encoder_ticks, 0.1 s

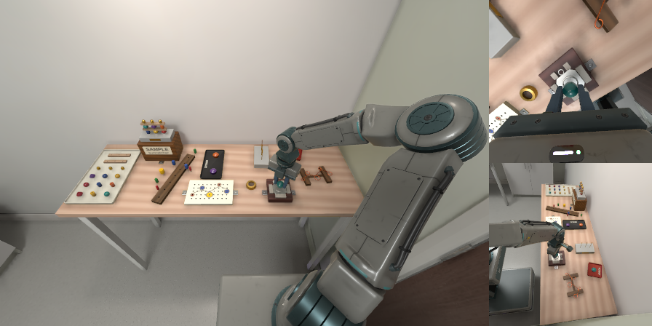R joints 47 44 61 118 -51 51 -103, 501 2 70, 1 0 -100, -54 -84 -1, 29. Torso joints 532. Head 0 46. Camera 4 150 695, 70 0 -72, 0 -100 0
2581,2544,2746,3386,1466,2624,871,29,532,2047,2568

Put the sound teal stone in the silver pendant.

2577,2547,2741,3387,1461,2620,874,25,532,2046,2568
